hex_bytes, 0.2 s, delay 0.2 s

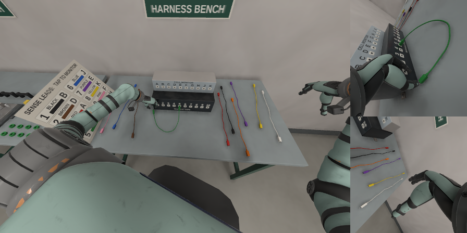R 491 318 287, 40 92 4, -9 -1 100, 81, tips 13 -10 103, 18 89 104, 3 90 105. L -153 574 484, -3 98 20, -98 1 -18, 15, tips 13 -20 105, 13 -58 106, 5 -37 62. Base. Head 26 53. Camera 629, -1 81 58, 100 1 0

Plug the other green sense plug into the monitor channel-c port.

8008008008008008000008008008008008008008008008007FB804806800800800CED800800800800800800800800800800800800800800
